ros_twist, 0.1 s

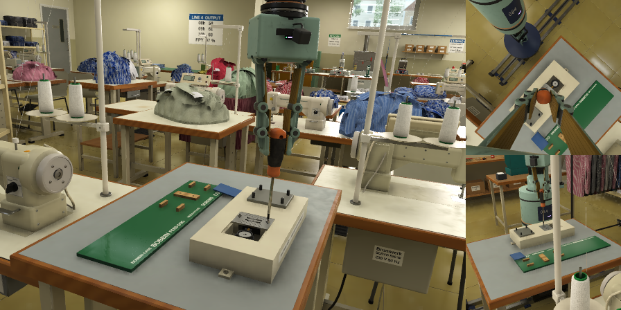R 565 -217 234, -4 6 -100, 83 56 0, 32. Base. Camera 377 505 417, 35 -90 -28, -93 -38 5

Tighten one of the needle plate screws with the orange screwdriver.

twist: {linear: {x: -0.007, y: 0.004, z: -0.020}, angular: {x: 0.00, y: 0.00, z: 0.00}}
gripper: {position: 0.000}
cmd_vel: {linear: {x: 0.000, y: 0.000}, angular: {z: 0.00}}
